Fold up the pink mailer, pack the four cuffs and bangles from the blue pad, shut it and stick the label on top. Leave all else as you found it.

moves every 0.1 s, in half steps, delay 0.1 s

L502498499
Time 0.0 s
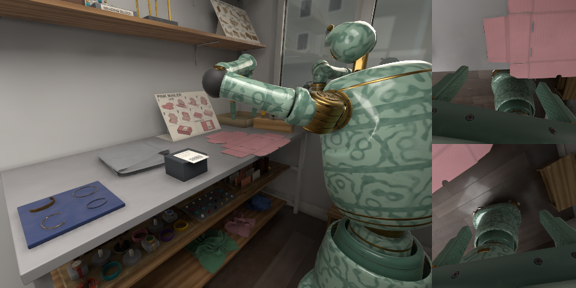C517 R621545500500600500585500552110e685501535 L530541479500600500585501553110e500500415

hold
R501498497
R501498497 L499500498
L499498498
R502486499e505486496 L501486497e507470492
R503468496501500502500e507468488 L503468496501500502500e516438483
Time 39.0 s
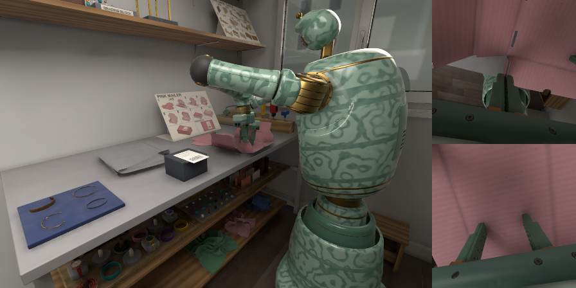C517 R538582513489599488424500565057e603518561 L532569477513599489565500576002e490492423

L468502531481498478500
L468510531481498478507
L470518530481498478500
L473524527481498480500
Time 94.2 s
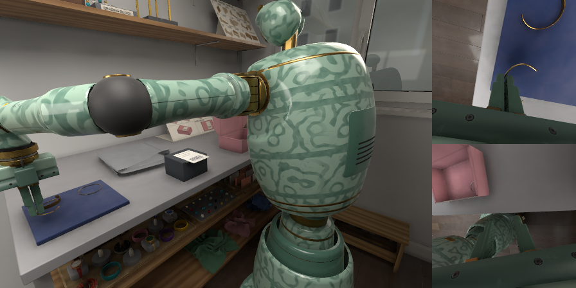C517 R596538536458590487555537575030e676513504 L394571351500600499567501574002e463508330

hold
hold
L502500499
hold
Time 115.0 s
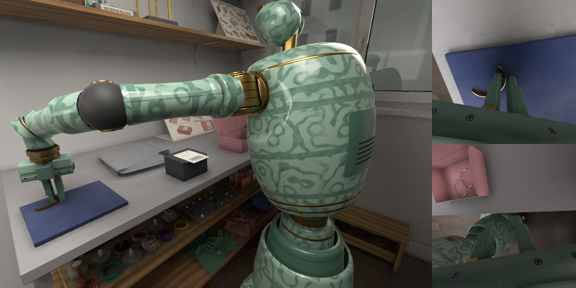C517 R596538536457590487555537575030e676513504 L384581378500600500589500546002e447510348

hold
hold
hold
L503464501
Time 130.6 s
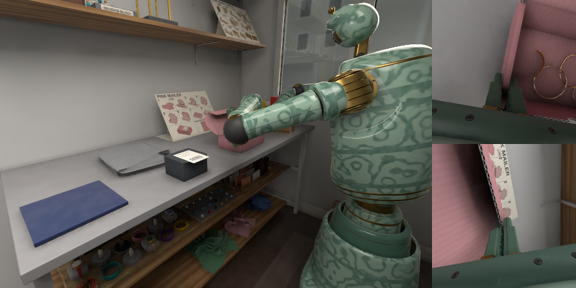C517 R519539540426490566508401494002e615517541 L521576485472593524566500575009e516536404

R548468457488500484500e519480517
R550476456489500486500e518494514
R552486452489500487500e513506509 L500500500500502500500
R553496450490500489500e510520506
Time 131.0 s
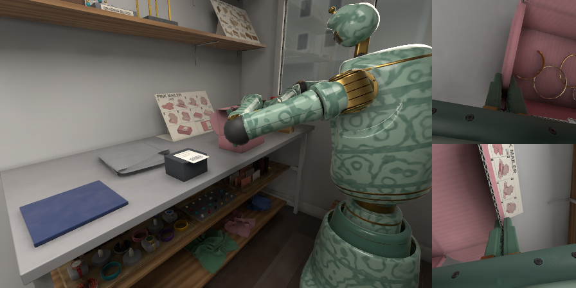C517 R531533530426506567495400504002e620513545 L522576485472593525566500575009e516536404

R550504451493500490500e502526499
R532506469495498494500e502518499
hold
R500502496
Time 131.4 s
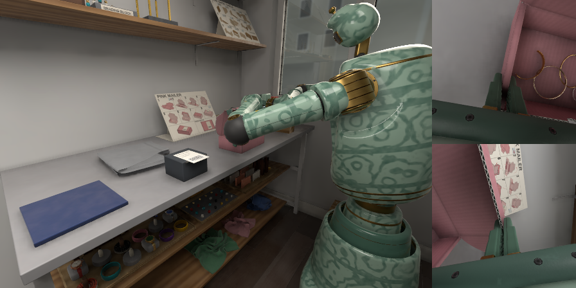C517 R539533523427513567491401509002e621518546 L522576485472593525566500575009e516536404

hold
hold
L502498499
R501502497499498498528 L502498499500502500521
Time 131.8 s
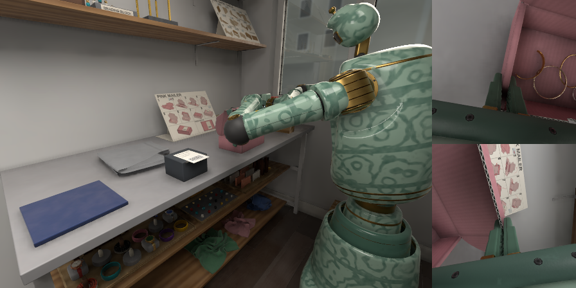C517 R539533523426513567491401509002e621518546 L522576485472593525566500575009e516536404

hold
hold
hold
R514498493499500498500 L500476500
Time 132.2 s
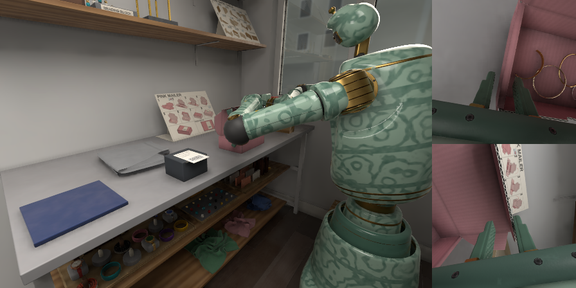C517 R539533523426514566490401509030e621518546 L522576485472593525567500575030e516536404

R540494483496498495500 L500434500
R557492490488496490500 L496408495500508500500
R558492514478492482500e556476537 L489404492499522498500
R551492537470488475500 L478416486498538496500
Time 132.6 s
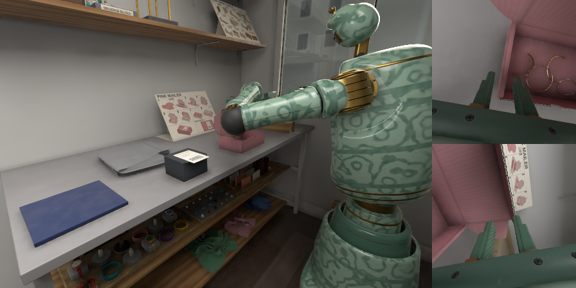C517 R547533521426520564486402514030e625521548 L521564485472593526569500573030e513529404

R547490551463486469500 L467436483498552496500e492490466
R540492554459486466500 L461448479500560496500e497502466
R532496553457486467500 L458452478499562494500e498498472
R522498549457486470500 L459454480498562496500
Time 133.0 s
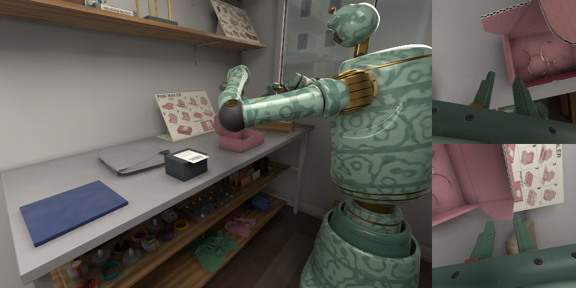C517 R557531531428551547462414535030e645510559 L514548481486594533590498543030e512524397

R507504547454488474500 L460460486502564499500
R493508546454488474500 L461466497505564502500
R483512542454490474500 L460476508510562502500
R475514541453492476500 L459482522512560503500
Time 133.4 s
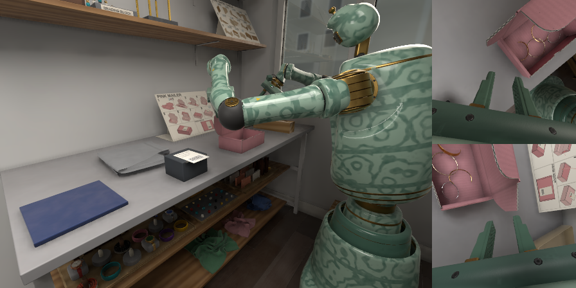C517 R558532543440579513439445558030e657507561 L504539479508593536599496489030e511523396

R473514540453492476500 L461490530518560505500
R474514539453492476500 L462494536521558506500e511510559
R474512537453492476500 L460494537521558506500e514500571
R479508530465494483500 L472496529516544506500
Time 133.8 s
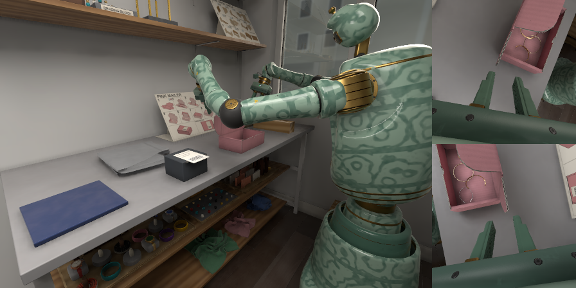C517 R552535551457588478428481567030e647507559 L495537485524588541584502445030e513524407

R491502513483498493500 L489500514507520505500
L499498503502504504500
hold
hold
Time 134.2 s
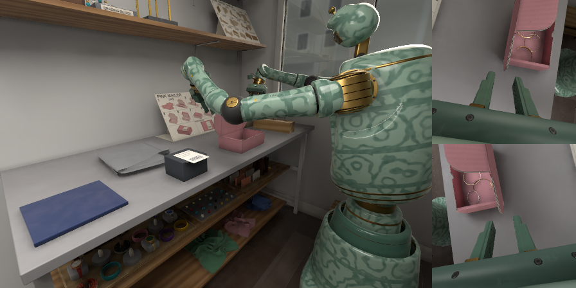C517 R549535554462586466426494566030e639507556 L492537488529586541574507433030e514523415

hold
R498516487504500505500 L510516502504500503500
R495532476505500506500 L519532506505500506500
R487542477504500505500 L520542513
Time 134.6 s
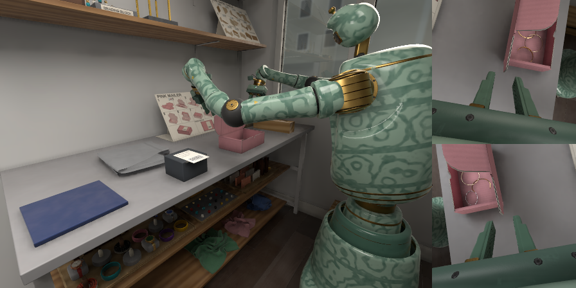C517 R549538552461586468426491566030e640508557 L493540489528586543574509434030e515524414

R480544481 L517546521501500502500
R480548481 L516548523
R481544483 L515544522
R488524488 L511526513
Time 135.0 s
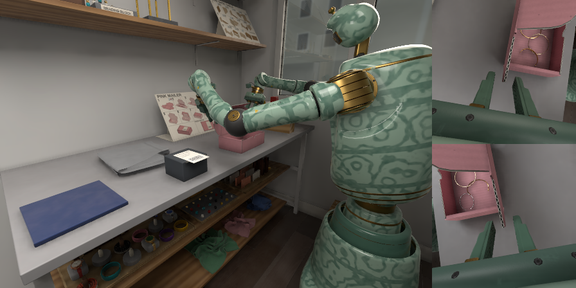C517 R545549548460586469426489566030e638514556 L497550493526586543574511434030e517533415

R498506496
hold
R502498499
R499500498500500500470 L500500500500500500470
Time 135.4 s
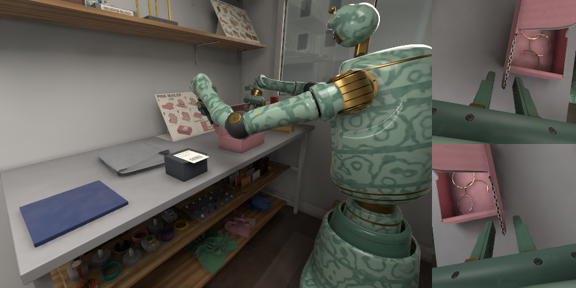C517 R544551547460586469426489567030e637516556 L498552494526586543574511434030e518535415

hold
R502498499
hold
hold
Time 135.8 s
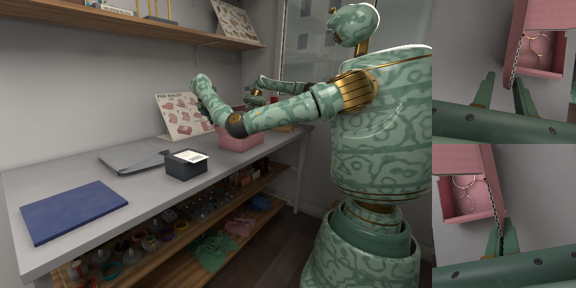C517 R544551547460586469426489567002e637516556 L498552495526586543574511434030e518535416

hold
hold
hold
R501498497500504500500 L503498496500496500500
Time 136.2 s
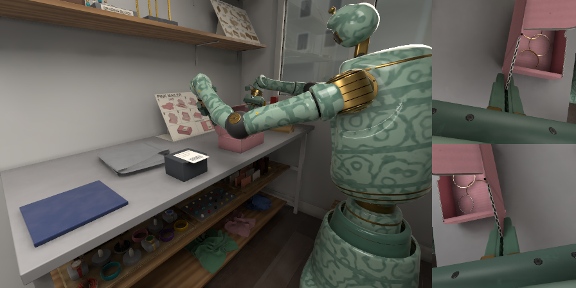C517 R544551547460586469426489567002e637516556 L498552495526586543574511434002e518535416

R507500492499524503500 L508498494504476498500
R513502485498544505500 L515500490505456497500
R515500481496552506500 L521500488505448496500e506540453
R512500479496556506500 L523502489506446495500e509536458
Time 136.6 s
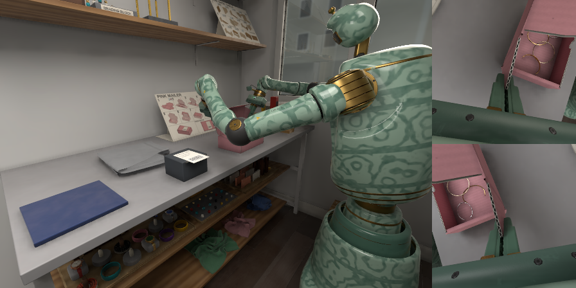C517 R545551545452585478444489582002e643516558 L500552493516585551587512453002e518539410

R507502479497556508500 L522504491506444495500e508530463
R507502479497554508500 L523504493506444495500e508524471
R507502477497554508500 L523504498506446495500e508520480
R505502478498554510500 L524504499506448495500e508516489
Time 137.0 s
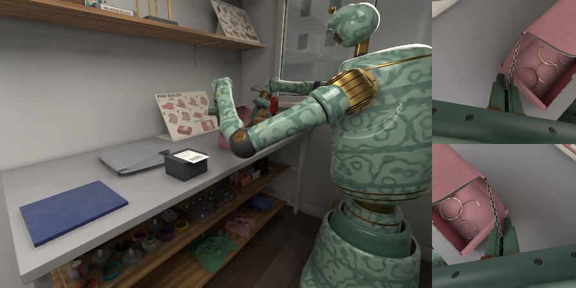C517 R547552541443582499484490598002e649514560 L504553491494581558599511495002e520546401

R500502478500552509500 L524506499507448497500e509516500
R498500477501554511500 L523506502507446497500e509514509
R496502478499554512500 L522506505509448496500e510514522
R492500479499552512500 L521506507509448496500
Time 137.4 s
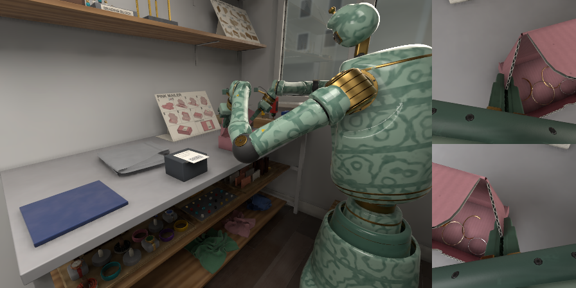C517 R548553536442578522527493596002e645513559 L509553491470577556592508537002e522550400

R490500480500552513500 L520506510511448495500
R490502480501550515500 L520506510512450497500
R493504481505546520500 L520510508516456501500
R496510482510538526500 L521514506524462508500
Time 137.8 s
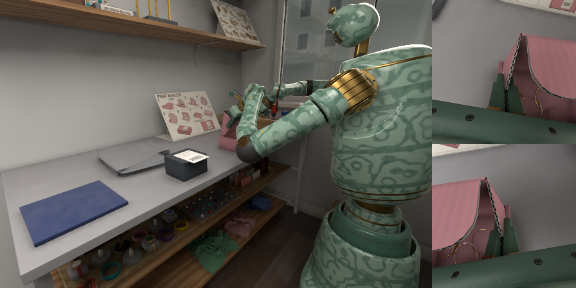C517 R547554531447573544563499577002e634512554 L513555493450572548570501571002e525554408

R503520483523520533500e471524481 L517524498530478521500
R509528487534506537500e484540485 L516532492532496533500
R511530490541494534500e493550490 L511536486529508541500
R512528492541488529500e501548493 L507534488525514541500
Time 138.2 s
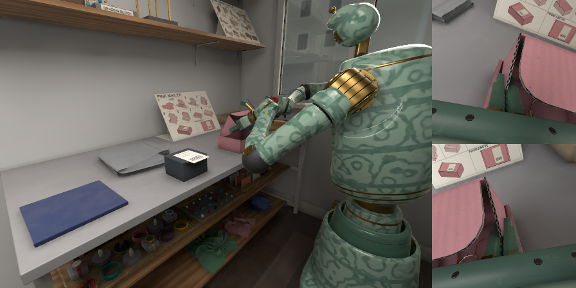C517 R548559528437548561572505569002e628517550 L517560492431547555560495580002e530560403

R508516494526492516500 L505522491513510527500
L505510496
hold
R498498501502498499500
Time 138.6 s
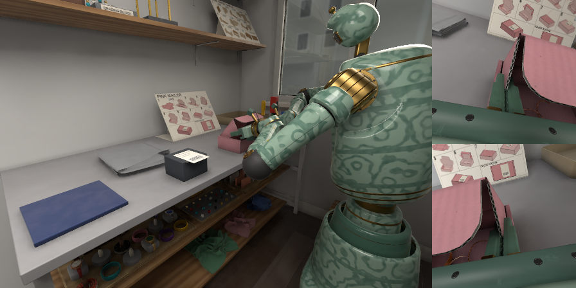C517 R549562528430531564568502573002e628524549 L517563491428530563565498576002e529560391

L501504502
R500498500
R500498500502500499540
R499498498502500499540
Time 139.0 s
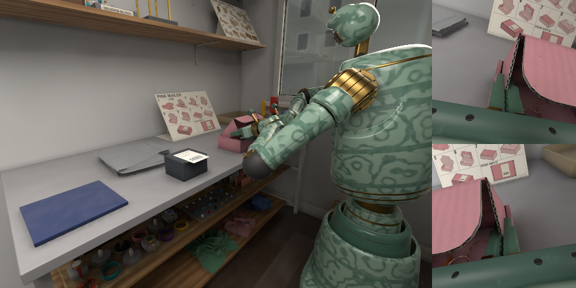C517 R549562528430531564568502573002e628524550 L518563491428530563565498576002e529560392

R498498501502500499540
R499498503500500500527
hold
hold
